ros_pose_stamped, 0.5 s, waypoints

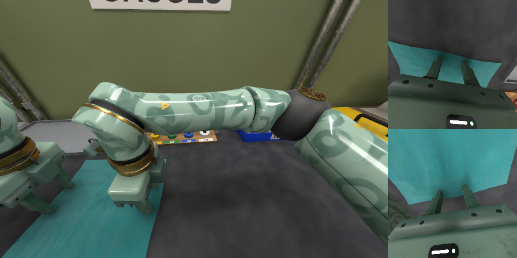R 452 76 19, 0 -1 -100, 99 -11 0, 46. L 474 288 17, 1 0 -100, 99 -10 1, 46. Base. Head -6 36. Camera 292 -8 316, 81 -8 -58, -10 -100 0
right_pose: {position: {x: 0.4519, y: 0.0756, z: 0.0185}, orientation: {x: 0.744, y: 0.668, z: -0.004, w: 0.005}}
right_gripper: {position: 0.0464}
left_pose: {position: {x: 0.4739, y: 0.2882, z: 0.0168}, orientation: {x: 0.742, y: 0.670, z: 0.001, w: 0.003}}
left_gripper: {position: 0.0463}
base: {forward: 0.0000, left: 0.0000, turn_left: 0.000}
head: {pan: -0.098, tilt: 0.620}

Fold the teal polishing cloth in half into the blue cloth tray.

right_pose: {position: {x: 0.4519, y: 0.0756, z: 0.0145}, orientation: {x: 0.744, y: 0.668, z: -0.004, w: 0.005}}
left_pose: {position: {x: 0.4739, y: 0.2882, z: 0.0128}, orientation: {x: 0.742, y: 0.670, z: 0.002, w: 0.004}}
base: {forward: 0.0000, left: 0.0002, turn_left: 0.000}
